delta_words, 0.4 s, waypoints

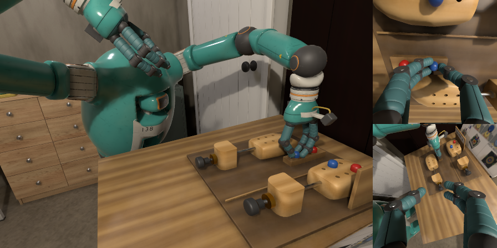R -57 30 431, 65 72 25, 6 28 -96, 36, tips 0 -27 146, 12 26 147, -12 26 146. L 272 298 493, 0 100 0, -95 0 -31, 10, tips 0 14 145, 12 -11 146, -12 -14 147. Base. Camera 1160, -3 37 93, 100 8 0

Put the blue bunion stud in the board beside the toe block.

R close 1t500500500i500500500m500500500 L left 7 up 38 away 9 tipaway 0 close 10t500494498i500504499m500506498 B500500500
